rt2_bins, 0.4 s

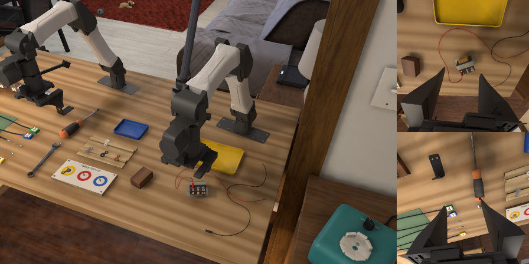R 399 -296 115, -1 4 -100, -3 100 4, 75. L 397 296 108, -1 0 -100, 1 100 0, 75. Camera 1044 658 859, -67 -37 -65, -50 87 2

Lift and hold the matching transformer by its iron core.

0 128 128 128 128 128 128 0 127 128 126 131 123 132 0
